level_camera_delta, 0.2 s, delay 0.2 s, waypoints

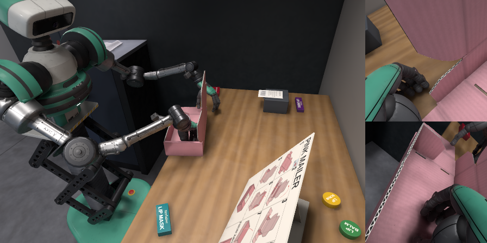R -42 630 753, -1 100 -5, 30 5 95, 33, tips 15 23 124, 22 72 126, 4 70 126, -12 71 122, -27 72 109. L 64 612 995, -17 97 -20, -91 -7 40, 64, tips 15 -7 124, 21 -86 125, 4 -87 125, -13 -87 122, -27 -89 109. Base. Camera 649, -5 57 82, 100 9 0

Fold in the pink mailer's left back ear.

R499520498497499502511t500501500i500517501m499505501r500499500l500500500 L458505492489516500501t500500500i500501500m500499500r500500500l500500500 B500500500
